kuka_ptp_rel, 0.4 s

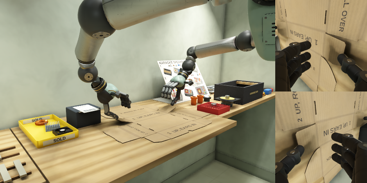R joints 67 32 -75 51 -69 24 15, 646 -160 70, 1 67 -74, 0 74 67, 53, tips 0 -42 147, 23 28 146, 0 28 146, -23 28 146. L joints 75 36 -95 59 -53 34 29, 644 162 68, 1 -66 -75, 1 75 -66, 51, tips 0 41 146, 23 -27 147, 0 -27 147, -23 -27 147. Torso joints 771. Base. Camera -106 673 321, 76 -62 -19, -63 -78 0

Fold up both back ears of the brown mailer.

R: PTP_REL {A1 0.85, A2 -0.74, A3 1.71, A4 3.35, A5 -0.76, A6 -2.51, A7 3.93}
R: GRIP(31.7)
R: SET_thumb({thumb_x 0.0, thumb_y 9.0, thumb_z -2.7})
L: PTP_REL {A1 1.16, A2 -0.75, A3 1.92, A4 2.81, A5 -1.20, A6 -2.39, A7 3.08}
L: GRIP(32.3)
L: SET_thumb({thumb_x 0.0, thumb_y -8.7, thumb_z -2.4})
